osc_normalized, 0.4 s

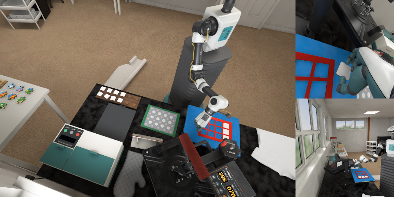R 518 -399 152, -7 2 -100, 44 -90 -5, 22, tips 17 21 107, 17 71 108, 6 45 65, -10 41 58, -22 41 53. Base. Camera 754 -942 1124, -50 26 -83, 40 91 4

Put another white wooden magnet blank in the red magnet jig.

[0.395, 0.438, -0.059, -0.008, -0.068, 0.380, 0.86, 0.000, 0.000, 0.000, 0.000, 0.000, 0.000, 0.000, 0.000, 0.000, 0.000, 0.000, 0.000, 0.000, 0.000, 0.000, 0.000, 0.000, 0.000]
